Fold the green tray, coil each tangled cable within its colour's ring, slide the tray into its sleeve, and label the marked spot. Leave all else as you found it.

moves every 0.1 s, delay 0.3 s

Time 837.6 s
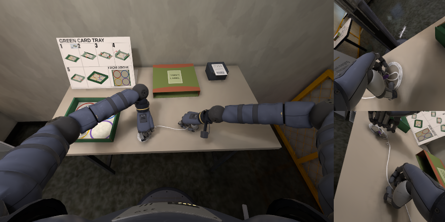C554 R528665339500600500411499545002t517534606i518560608m507543574r490540566l479539559e608572298 L472661333500600504497496600029t515484607i516422608m506457574r490460566l479461559e421596302 E500554

R492501500 L499509500500485500500
R491501500i499502501 L499504499500469500500
R491501500 L498504499500456500500t501500500
R491501501 L497504499500448500500t503500500e468511477
R491501501 L497504499500446500500e464511473
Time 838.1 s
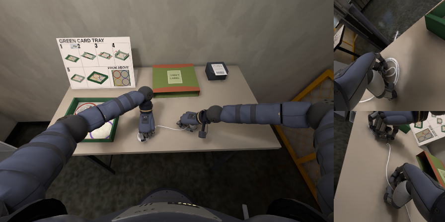C554 R526665339500600500411500545002t517534606i518559608m507543574r490540566l479539559e606573298 L472665334500600504496496600029t514484607i516423607m506457574r490460566l479461559e424597303 E500554

R491501500 L497503498500447500500e464511469
R492501500 L497503498499448500500t504501500i500498501
R492501500 L497503499499450499500
R492501501i499502501 L497503499500454499500
R492501501 L497503498500457500500i499498501
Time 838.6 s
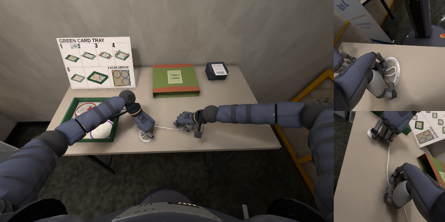C554 R521666339500600500411500545002t517534606i518560608m507543574r490540566l479539559e604575300 L472665333496600503419495558028t515483607i516423607m506457574r490460566l479461559e409602292 E500554

R495501500 L498503498500460500500
L498503498500463499500
L498503498500465500500t502502501
L498503497500467500500
L498503498500467500500i499498502
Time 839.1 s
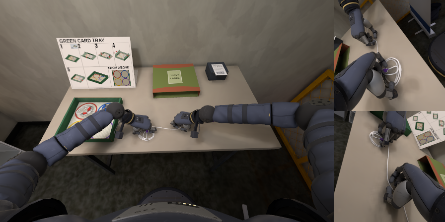C554 R518666340500600500411499545003t517534606i518560608m507543574r490540566l479539559e602577300 L471665333496600499403496478028t516483607i516422607m506457574r490460566l479461559e396606274 E500554

L498504498500466500500
L499504497500463500500
L498504497500461500500
L498504497499456500500
L498504497499452500500t502501500
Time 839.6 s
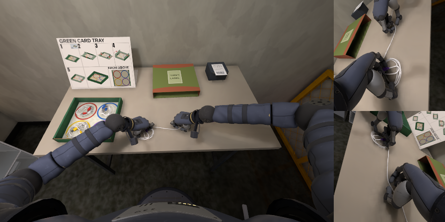C554 R518666340500600500411499545003t517534606i518560608m507543574r490540566l479539559e602577300 L471665332497600497433496426029t516484607i516422608m506457574r490460566l479461559e397613262 E500554

Ri500500501 L498504497500448501500
L498504497500446501500t501501500
L499504497499450501500
L499503497499459501500i499498501e543511497
L499495497500475501500
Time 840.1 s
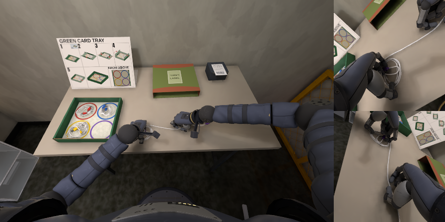C554 R518666340500600500411499545003t517534606i518560608m507543574r490540566l479539559e602577301 L470665331501600496512496401029t517484607i516422608m506457574r490460566l479461559e418628250 E500554

L499487498500494501500
L499483500500519500500t499500500e477494507
L499486502500539500500i500501499e452487509
L498491502500551500500i500502499e441479512
L499496502499556499500t499499500
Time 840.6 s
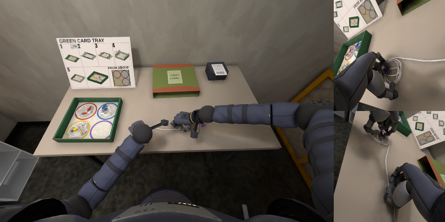C554 R518666339500600500411499545003t517534606i518560608m507543574r490540566l479539559e602577300 L471662330502600496543496410031t518485607i516420609m506457574r490460566l479461559e430630249 E500554

Ri499500500 L500498501499557499500
L500499501500555499500
L500499501500552499500
L500499501500549498500
L501499501499546498500
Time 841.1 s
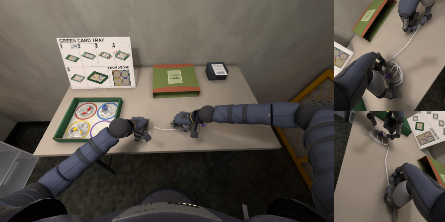C554 R518666339500600500411499545003t517534606i518560608m507543574r490540566l479539559e602577300 L470659331496600496444495418029t516484607i516422608m506457574r490460566l479461559e399615259 E500554

L501499501499545499500
L501499501500547499500
L501499501500549499500
L501500500499553499500
L502500500499556499500
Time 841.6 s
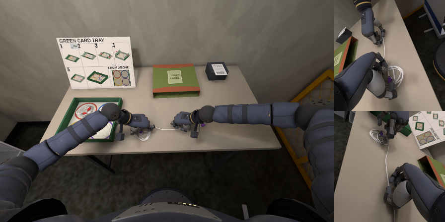C554 R518666339500600500411500545003t517534606i518560608m507543574r490540566l479539559e602577300 L470659331495600499402495481029t516484607i516422608m506457574r490460566l479461559e393605272 E500554

L502500500500557500500
L501501500500555500500
L501502499500550500500e530488529
L500502499500541500500
L500501500500524501500
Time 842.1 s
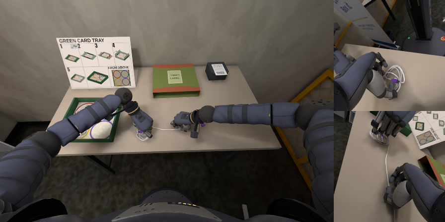C554 R518666339500600500411500545003t517534606i518560608m507543574r490540566l479539559e602577300 L471659331498600503438496578029t516484607i516422608m506457574r490460566l479461559e409600293 E500554

L500501500
L500501500500501500500
hold
Ri499500501 L500500500
L500500501500501500500
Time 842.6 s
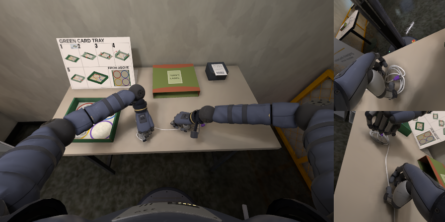C554 R518666339500600500411499545003t517534606i518560608m507543574r490540566l479539559e602577300 L471660331499600504472496596029t516484607i516422608m506457574r490460566l479461559e415597299 E500554

L501500505500509500500
L502502509500516500500
L502507510500517500500
L501513508500515500500
R499501500 L501515505500509501500
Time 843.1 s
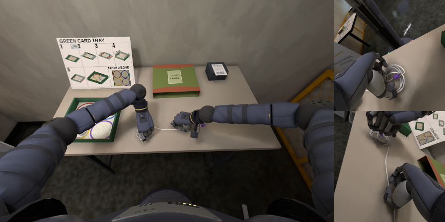C554 R518666340500600500411499545002t517534606i518560608m507543574r490540566l479539559e602577300 L471660333500600504484496599029t516484607i516422608m506457574r490460566l479461559e419596302 E500554

R498501500 L500513502501500501500
R498501500 L500508499501484500500
R497501500i499501501 L499505498500467500500
R496501501499501500500 L498505498499454500500
R496501501i499502501 L496505498499446500500t503501500e464512474
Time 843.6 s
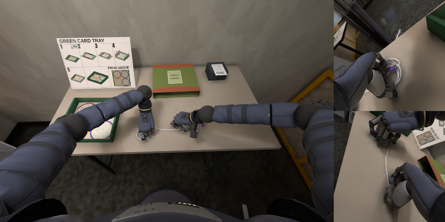C554 R518666340500600500411500545002t517534606i518559608m507543574r490540566l479539559e602577301 L472665335499600505494495600028t516483607i516422608m506457574r490460566l479461559e424596304 E500554

R496501501500501499500 L495505497499444500500
R496501500 L495505497499445499500t506502500
R496501500500501500500 L496505497499448499500t506502500
R496501501i499503501 L496505497499451499500t507502500
R496501501i499503502 L496505496499454499500t507503501i500499500
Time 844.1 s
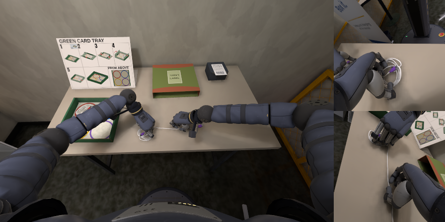C554 R517666340500600500412500547002t517534606i518559607m507543574r490540566l479539559e601578301 L472665335496600504420494560028t513483606i516423607m506457574r490460566l479461559e410601293 E500554

L496505495499458499500t507503501
R498501500 L497505495499461499500
L498505495499463499500
L499505494499465499500t506502500
L499505494500465499500
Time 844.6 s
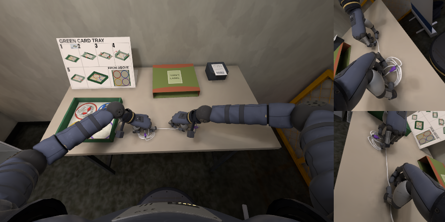C554 R515666340500600500412500548002t517534606i518560608m507543574r490540566l479539559e600578301 L471665334495600500403495476029t515484607i516422607m506457574r490460566l479461559e396606275 E500554

L499505494500463499500t506502500i500501500
L500505494500461499500
L500505494500456499500
R500501500500501500500 L500505494500451499500
L500505494500446499500
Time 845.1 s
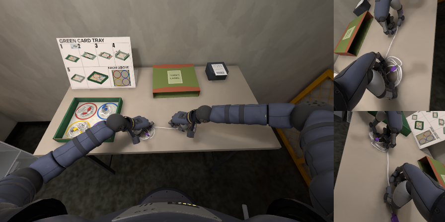C554 R515666340500600500412500548002t517534606i518560608m507543574r490540566l479539559e600578301 L471665333496600496437495423029t516484607i516422607m506457574r490460566l479461559e397613263 E500554

L501505495501443500500
L501505495501447501500i499499501
L501503495500456501500
L502496496500474500500
L502488497501493500500
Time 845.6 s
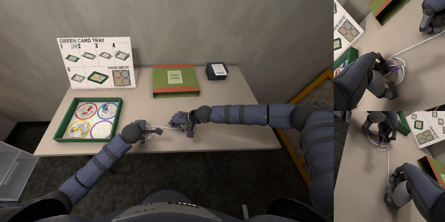C554 R515666340500600500413500548003t517534606i518560608m507543574r490540566l479539559e601579301 L471665332501600495515495401028t516484607i516423607m506457574r490460566l479461559e416626252 E500554

L500484500501518501500t499501500e477494506
Ri499501501 L498486502500539500500t496499500e453486510
L497491503500551500500t495499499i500500499e442478512
L499496502500555499500e441472516
Ri500500501 L500499501500556499500e446467522
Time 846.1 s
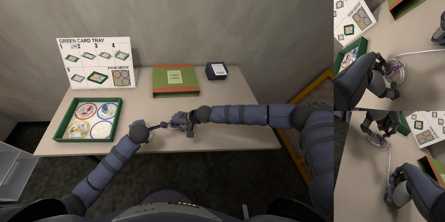C554 R515665340500600500412500548003t517534606i518561608m507543574r490540566l479539559e600579301 L471660330501600495526495404031t520485607i516422608m506457574r490460566l479461559e425629250 E500554

L500499501500555499500
L500499501500551499500
L500499502500547498500
L501499501499545498500
Ri499501500 L501499501499545499500
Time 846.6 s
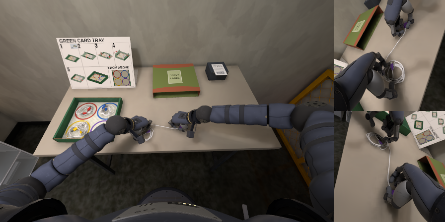C554 R515665340500600500412500548003t517534606i518560608m507543574r490540566l479539559e601579300 L471659331495600497428494431029t516484607i516422607m506457574r490460566l479461559e395612263 E500554

L501499501500546499500
L501499501500548499500
L501499500500552499500
L501499500500555500500
L502500500500556500500
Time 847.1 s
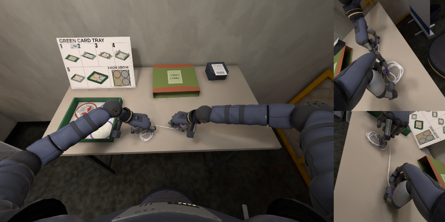C554 R515666340500600500412500548003t517534606i518560608m507543574r490540566l479539559e601579300 L471659331495600500400495499029t516484607i516422607m506457574r490460566l479461559e394604276 E500554

L501500500499556500500
Ri499500501 L501501500499550500500
Ri500500501 L500501500500541500500
L500501500500524501500
hold
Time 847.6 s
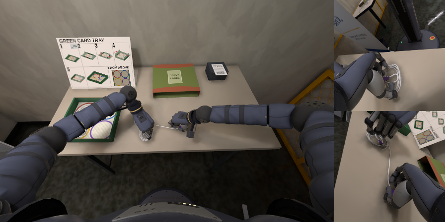C554 R515666340500600500412500548003t517534606i518560608m507543574r490540566l479539559e601579300 L471659331498600503445496584029t516484607i516422607m506457574r490460566l479461559e409599294 E500554

L500501500500501500500
hold
Ri499500501
R500500500t500498500i499502501 Lt500497499i500504500
R500492500500503500500 Lt501488499i501512500
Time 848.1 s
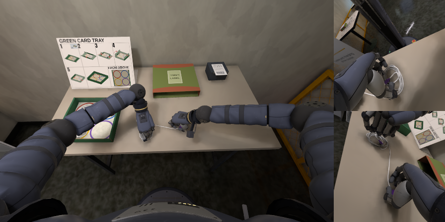C554 R515665340500600500412500548003t517534606i518560608m507543574r490540566l479539559e601579300 L472659331499600504472496596029t516484607i516422607m506457574r490460566l479461559e416597299 E500554

R503482500500508500500i499503501
R516473502500513500500i500501499 Lt501490500i501511500
R532469503500517500500i500500499e529488481 L501499500500497500500t501495500i501505500
R545474504500516500500e533484477 L507496502499484500500
R552482505500514500500e534483473 L513494504498468499500t500504500i500501500
R556488504500514500500e532485470 L518494506498455498500t500503499i501504499m500500498r500499498l500500499
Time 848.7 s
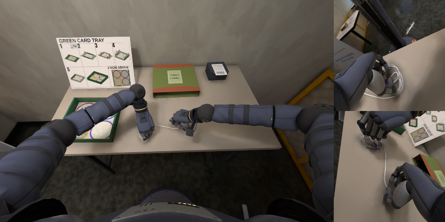C554 R518659340500600500418500557006t517532606i518563609m507543574r490540566l479539559e605578297 L472659331499600504472496596012t517472606i517434607m506457574r490460566l479461559e416597299 E500554

R556491503500514500500 L520495507498447498500t500499500i499500500m500499500r500499500l500500501
R557494501500514500500 L522497506499445499500t500498500i500501500m500499500r500500499l501500500
R557495500500514499500 L522498506500447500500i499499501m500500501r500500501l501500501
R558496501500515499500 L522499505501451500500i500501500
R556497502500514500500 L522500504501454499500t501497499i501504498m500500498r500500498l500500498
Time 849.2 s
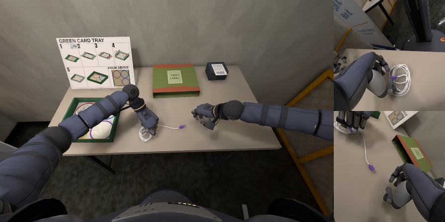C554 R548649342499600500439500579006t517532606i518562608m507543574r490540566l479539559e625569278 L480657333499600499416500554009t517471606i518438607m506457573r490460565l478461559e409603290 E500554

R550499502500512500500 L520500504501458499500t500499500i500501499m500500501r500500501l500500499
R541499501500510500500 L519500503501460500500t500498501i500499501r500500501l500500501
R524499500 L520500503501460500500l500500501
R509500500 L522500503501458500500
L524500504501454500500e543531478
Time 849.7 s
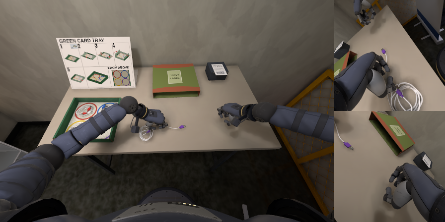C554 R577648343500600500461500592006t517532606i518562608m507543574r490540566l479539559e633564264 L491657336500600499404499472006t518469606i518440607m507457573r490460565l479461558e407610280 E500554

L526500504501450500500
L528502504500446501500
R500500500 L528505504500445501500
L527509504501449501500e570507493
L522511503501458501500e550495509
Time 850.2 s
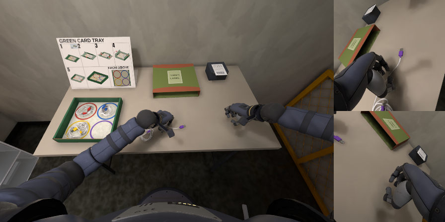C554 R581647342500600500463500593006t517532606i518562608m507543574r490540566l479539559e634563263 L502657338501600499447500415005t517468607i518438608m507457575r490460566l479461559e424622271 E500554

L513507502501476501500e526493513
L504502501500491501500e509496507
hold
hold
L500507500500505500500e491499505
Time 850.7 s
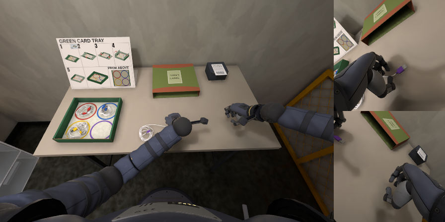C554 R581648343500600500463500593006t517532606i518562608m507543574r490540566l479539559e633563263 L513661339501600500523500403005t517468607i518438608m507457575r490460566l479461559e452625270 E500554

L500513501500508500500e483498509
Re500497502 L498515501500508500500e484498507
L498512500500507500500
hold
Lt500501500
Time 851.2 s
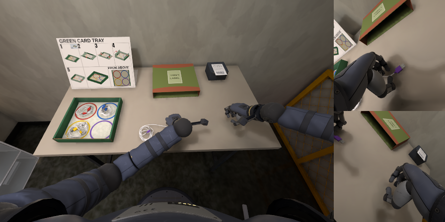C554 R581647342500600500463500593006t517532606i518562608m507543574r490540566l479539559e633563263 L514664340500600500518500402005t517468607i518438608m507457575r490460566l479461559e448624273 E500554

Li499499500
L500503499
Lt500496500i500503501
Li500504501
Lt500496500
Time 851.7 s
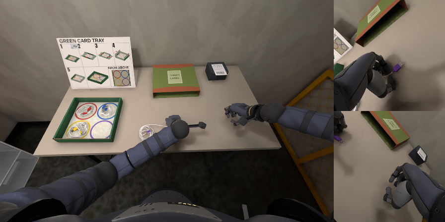C554 R581647343500600500463500593006t517532606i518562608m507543574r490540566l479539559e633562264 L513666340500600501513501401005t517468606i518438607m507457575r490460566l479461559e447624273 E500554

Li500504500
Lt500498500i500504500
Li500504501
Lt500498500i500504501
Lt500498500i500504501
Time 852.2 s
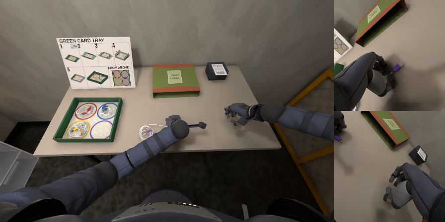C554 R581647343500600500463500593006t517532606i518562608m507543574r490540566l479539559e634562264 L513666340500600501513501401000t517464606i518442607m507457575r490460566l479461559e447624273 E500554

Lt500497500i500504500
Lt500496500i500504500
Lt500496500i501504500
Lt500496500
Lt500500499i500501500
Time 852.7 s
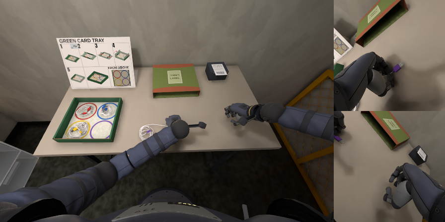C554 R581647343500600500463500593006t517532606i518562608m507543574r490540566l479539559e634562264 L514666340500600501513501401000t518461607i519447608m507457575r490460566l479461559e447624273 E500554

Lt500497498i500503498m500500499r500500499
Lt500495497i500505497m500500497r500500497l501500497
hold
Lm500500497r500500497
Lm500500497r500500497l500500498
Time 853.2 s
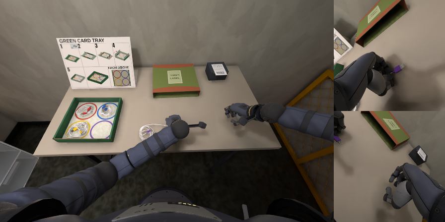C554 R581647343500600500463500593006t517532606i518562608m507543574r490540566l479539559e634562264 L514665340500600501513501401000t517460607i519447608m507457575r490460566l479461559e447624273 E500554

Lm500500497r500500497l500500498
L499503497499502500500m500500497r500500497l500500498
L499502492499513500500m500500497r500500497l500499498
L499500486499525500500m500500497r500499498
L497497480499539500500m500500497l500499498
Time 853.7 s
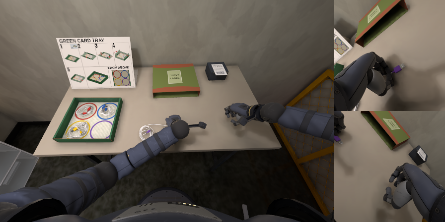C554 R581647343500600500463500593006t517532606i518562608m507543574r490540566l479539559e634562264 L514666340500600501513501401000t518460607i519447608m507456570r490460561l479461555e447624273 E500554

L496495476500549500500m500499498r500499499l500499499e445487511
L492494476500553500500r499499499e441478518
L488495477500552500500e446471522
L484496480499548499500r500499499e454468522
L483496483499543499500
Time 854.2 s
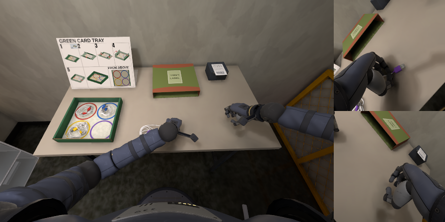C554 R581647343500600500463500593006t517532606i518562608m507543574r490540566l479539559e633562264 L513665332500600500461500408000t517460607i519447608m507456565r490459558l478459553e430622275 E500554

L483497488499538499500
L484498491499535499500
L485499494499533499500
L486499495500531499500
L484499495500532500500
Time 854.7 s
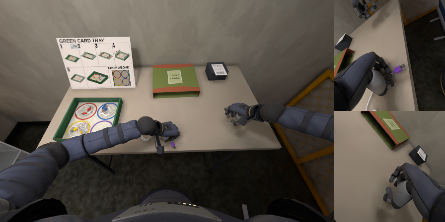C554 R581648343500600500463500593006t517532606i518562608m507543574r490540566l479539559e634562264 L504663322499600500404499473000t517460607i519447608m507455565r490458557l478459552e407604288 E500554

L482500494499533500500
L480499495499536500500
L478500495500540500500
L476500496500544500500
L475500497500548500500
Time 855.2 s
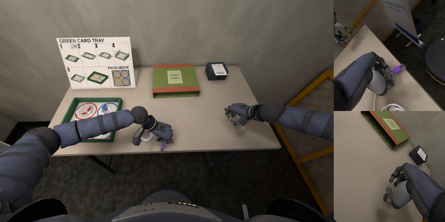C554 R581648343500600500463500593006t517532606i518562608m507543574r490540566l479539559e634562264 L495663319500600500405500531000t518460607i519447608m507455565r490458557l478459552e406597294 E500554

L474500499500552500500
L475501500500555501500
L476503503500557501500e527488521
L477504506500557501500e526487519
L479503507500552501500e520489514
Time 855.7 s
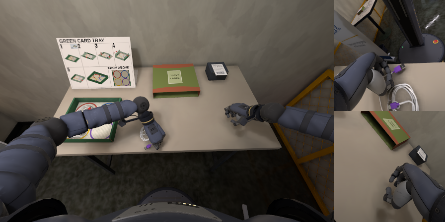C554 R581648343500600500463500593006t517532606i518562608m507543574r490540566l479539559e634562264 L483663318501600500453500588000t518460607i519447608m507455565r490458557l478459552e412594300 E500554

L483503507500543501500e514491509
L490502504500525501500
L496501502501509501500
hold
hold
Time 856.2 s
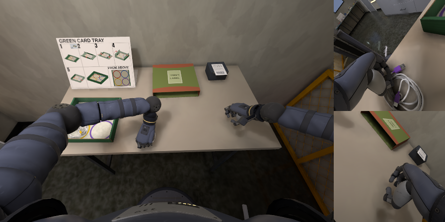C554 R581647343500600500463500593006t517532606i518562608m507543574r490540566l479539559e633562264 L472664320501600499548500588000t518460607i519447608m507455565r490458557l478459552e423588308 E500554

hold
hold
hold
L500502500
L500503500
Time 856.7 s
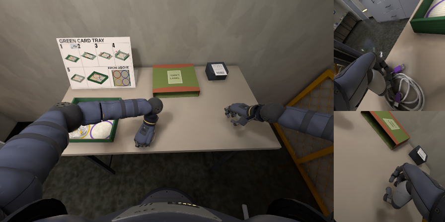C554 R581648343500600500463500593006t517532606i518562608m507543574r490540566l479539559e633562264 L471665321500600500551500586000t518460607i519447608m507455565r490458557l478459552e423588308 E500554

L500503500
hold
hold
Lt501496498i501503498r500500501
Lt500501499i500499499m500500502r500501504l501501502
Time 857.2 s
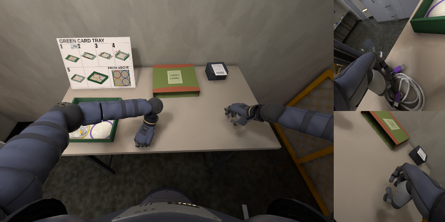C554 R581648343500600500463500593006t517532606i518562608m507543574r490540566l479539559e633562264 L471665321500600500551500586000t518460607i519447608m507455565r490458557l478459552e423588308 E500554

Lt500505500i499494500m499501507l500501503
Lt500507500i499492500m500501505r500501507l500502506
Lt500508501m500500502l500501505
Lt500508502m500500502r500501503
Lt500507502r500500501
Lt500506503
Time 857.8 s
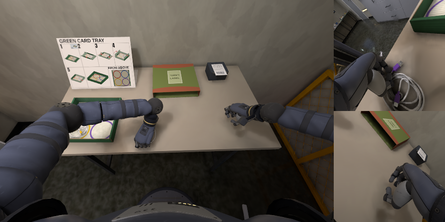C554 R581648343500600500463500593006t517532606i518562608m507543574r490540566l479539559e633562264 L471665321500600500551500586000t518463605i518441608m507456570r490459564l478461557e423588308 E500554

Lm500500502
Lt500505503m500500502
Lm500500502
Lt500504503
Lt500504503
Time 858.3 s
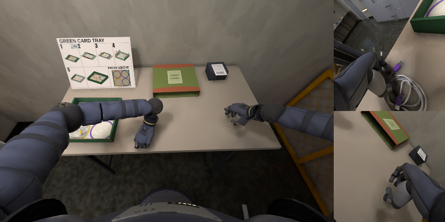C554 R581647343500600500463500593006t517532606i518562608m507543574r490540566l479539559e634562264 L471665321500600500551500586004t518467605i518439608m506457572r490459566l478461559e423588308 E500554

L500496500499498500500t500506503i500499500
L500487499499495500500
L501484499500483500500
L501487500500464500500t500498499
L501493500500450500500t500496498e472504487
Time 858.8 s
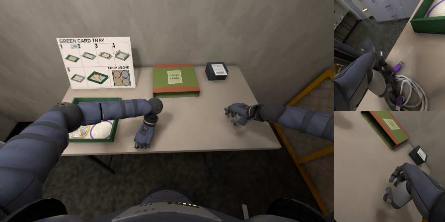C554 R581648343500600500463500593006t517532606i518562608m507543574r490540566l479539559e633562264 L471664321500600500550500587007t518469607i518438608m506457574r490459566l478461559e423588308 E500554

L500497500500445500500e466504482
L500498500500445500500
L499499500500445499500
L499500500500445499500t500499500
L499500499500445499500e461500468
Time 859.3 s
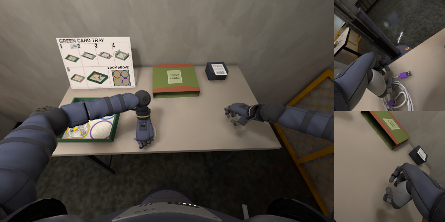C554 R581647342500600500463500593006t517532606i518562608m507543574r490540566l479539559e634562263 L472659320499600500476499597007t518470607i518438608m506457574r490459566l478461559e407589301 E500554

L499500499500447500500
L499500499500449500500
L499500499501453499500
L499500499501459499500
L500500499501464499500
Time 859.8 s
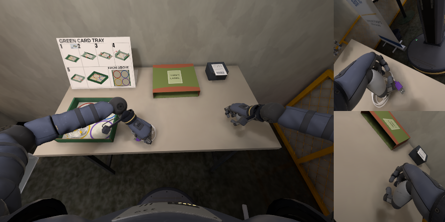C554 R581647343500600500463500593006t517532606i518562608m507543574r490540566l479539559e634562264 L471659320499600499406499533006t518468607i518438608m506457574r490459566l478461559e388589285 E500554

L500500499500467500500
L500500499500467500500
L500500499500467500500
L500501499500464500500
L500502500500460500500
